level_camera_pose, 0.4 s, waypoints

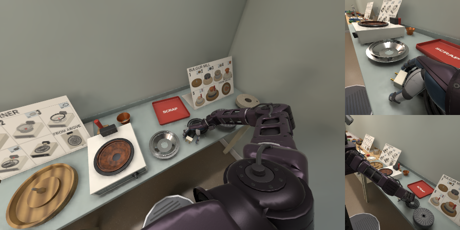R 107 617 349, -27 81 -52, -88 2 48, 67, tips 14 -1 104, 18 79 106, 3 80 105, -10 64 101, -25 91 84. Base. Head -29 49. Camera 638, 0 75 66, 100 0 0
R527654337473581448412502548067t500500500i500500500m500500500r500500500l500500500 B500500500 E500500

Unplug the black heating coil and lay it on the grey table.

R527654337474581448412502548065t499501500i499499500m500498500r500530497l502496503
